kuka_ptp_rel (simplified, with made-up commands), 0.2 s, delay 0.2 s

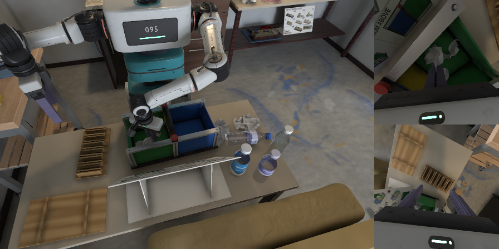R joints 84 74 -56 114 -80 116 -66, 367 -371 1083, 0 0 -100, -95 -30 0, 90. L joints 85 -4 -105 79 -85 80 -129, 375 -61 837, -13 8 -99, -51 -86 -1, 2. Torso joints 383. Base. Camera 928 -20 1616, -61 13 -79, 19 98 1

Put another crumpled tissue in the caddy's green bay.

L: PTP_REL {A1 -0.47, A2 -0.20, A3 -0.31, A4 -0.52, A5 -0.27, A6 -0.34, A7 -0.21}
L: GRIP(5.2)
